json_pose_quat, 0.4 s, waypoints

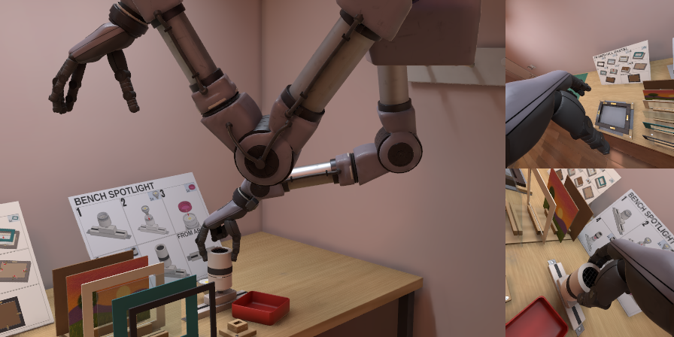R 391 -347 134, 0 -1 -100, 100 -7 0, 51, tips 14 14 124, 23 80 126, 5 79 125, -12 42 57, -28 40 52. L 511 93 534, 0 0 -100, -100 0 0, 96, tips 15 12 123, 26 -105 124, 5 -106 125, -16 -106 122, -40 -102 103. Base. Camera 119 1152 632, 12 -97 -19, -99 -13 -1
{"right": {"position": [0.391, -0.347, 0.134], "rotation": [0.003, 0.731, 0.682, -0.004], "gripper": 0.051, "thumb": [0.014, 0.014, 0.124], "index": [0.023, 0.080, 0.126], "middle": [0.005, 0.079, 0.125], "ring": [-0.012, 0.042, 0.057], "little": [-0.028, 0.040, 0.052]}, "left": {"position": [0.511, 0.093, 0.534], "rotation": [0.000, 0.707, -0.707, 0.000], "gripper": 0.096, "thumb": [0.015, 0.012, 0.123], "index": [0.026, -0.105, 0.124], "middle": [0.005, -0.106, 0.125], "ring": [-0.016, -0.106, 0.122], "little": [-0.040, -0.102, 0.103]}, "base": [0.000, 0.000, 0.000]}

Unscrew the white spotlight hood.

{"right": {"position": [0.391, -0.346, 0.134], "rotation": [-0.001, 0.379, 0.925, -0.001], "gripper": 0.036, "thumb": [0.019, 0.046, 0.116], "index": [0.023, 0.061, 0.123], "middle": [0.005, 0.062, 0.121], "ring": [-0.012, 0.043, 0.056], "little": [-0.027, 0.040, 0.051]}}
